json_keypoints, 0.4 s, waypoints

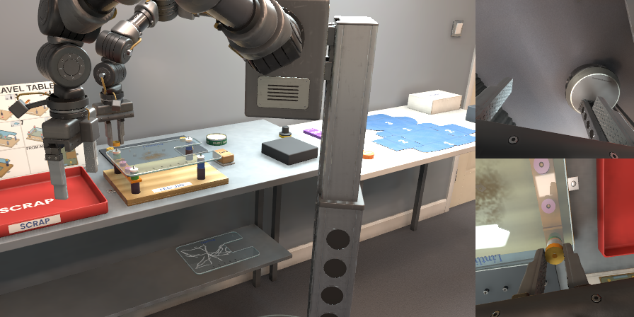R 557 -62 974, 0 0 -100, 73 68 0, 23. L 396 494 1102, 0 0 -100, 0 -100 0, 110. Base. Camera -4 1234 1453, 13 -92 -36, -99 -15 2
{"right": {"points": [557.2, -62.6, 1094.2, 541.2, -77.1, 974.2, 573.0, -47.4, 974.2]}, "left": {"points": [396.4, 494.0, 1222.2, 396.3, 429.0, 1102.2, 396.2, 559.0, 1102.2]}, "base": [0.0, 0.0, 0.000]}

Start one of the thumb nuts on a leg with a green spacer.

{"right": {"points": [556.6, -62.6, 1079.0, 542.8, -75.0, 959.0, 570.3, -49.4, 959.0]}, "left": {"points": [396.3, 493.7, 1222.3, 396.2, 428.7, 1102.3, 396.1, 558.7, 1102.3]}, "base": [-0.1, 0.0, 0.000]}
